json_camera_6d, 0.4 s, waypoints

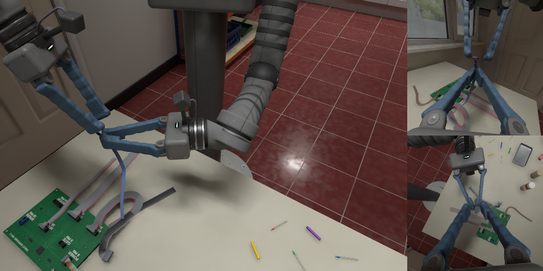R -199 -32 516, 43 69 58, 1 64 -77, 26. L -189 6 549, -100 5 1, -3 -64 77, 0. Camera 593, -1 -70 -71
{"right": {"position": [-0.199, -0.032, 0.516], "rotation": [0.904, -0.336, -0.263, 0.013, 0.638, -0.770], "gripper": 0.026}, "left": {"position": [-0.189, 0.006, 0.549], "rotation": [-0.044, -0.765, -0.642, -0.028, -0.641, 0.767], "gripper": 0.000}}

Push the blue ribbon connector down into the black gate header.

{"right": {"position": [-0.205, -0.031, 0.515], "rotation": [0.859, -0.381, -0.342, 0.016, 0.689, -0.725], "gripper": 0.028}, "left": {"position": [-0.191, 0.005, 0.548], "rotation": [0.000, -0.766, -0.643, -0.024, -0.642, 0.766], "gripper": 0.000}}
